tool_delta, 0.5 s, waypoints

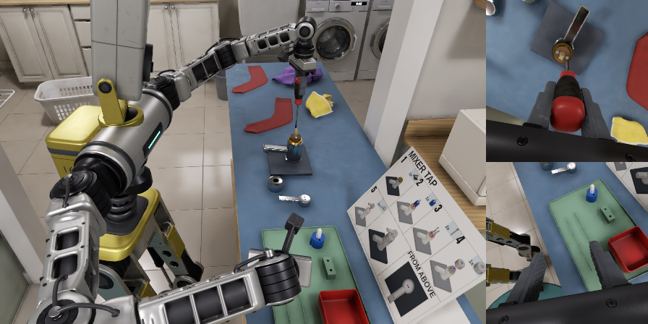R 76 607 454, 13 71 69, 98 -1 -18, 55. L 198 574 1148, 0 100 -1, -30 1 95, 29. Base. Camera 882, 0 62 79, 100 0 0

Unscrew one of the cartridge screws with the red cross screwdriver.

R500500500 L500499508500500505490
